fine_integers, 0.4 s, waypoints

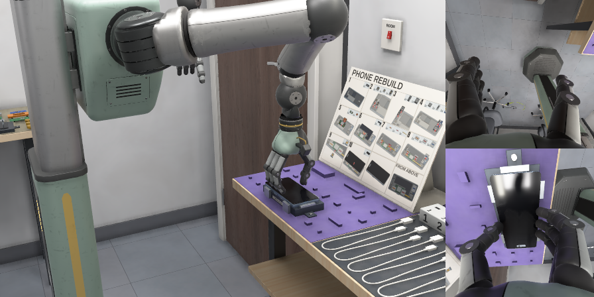R 442 -168 54, -1 0 -100, -100 0 1, 57, tips 0 -39 145, 23 36 147, 0 36 147, -23 36 147. L 379 349 254, 0 0 -100, 0 -100 0, 126, tips 0 76 145, 23 -74 147, 0 -74 147, -23 -74 147. Base. Camera -225 -1324 632, 36 87 -34, 92 -40 -4
44222,-16815,5411,22099,-22201,-112,5679,0,-3864,14519,2303,3597,14702,0,3585,14705,-2303,3631,14694,37930,34911,25448,-31415,-14,39,12610,0,7574,14486,2303,-7403,14656,0,-7403,14656,-2303,-7403,14656,0,0,0

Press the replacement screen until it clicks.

44216,-16763,4785,22100,-22206,-116,4037,0,-2773,14323,2303,2725,14556,0,2662,14560,-2303,2802,14548,37915,34912,25456,-31407,-14,36,12610,0,7574,14486,2303,-7403,14656,0,-7403,14656,-2303,-7403,14656,0,11,2
